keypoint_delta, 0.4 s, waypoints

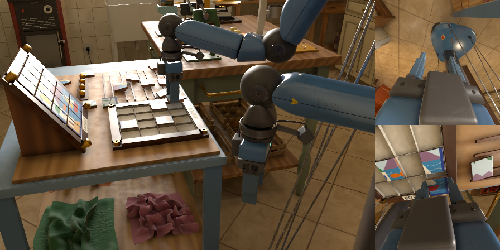R -54 458 1091, -1 100 0, -24 -1 97, 49. L 129 460 601, 0 100 0, 36 0 93, 56. Base. Camera 1399, -1 46 89, 100 1 0

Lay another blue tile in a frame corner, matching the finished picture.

R500504500499500504501500496 L499500500 B500500500
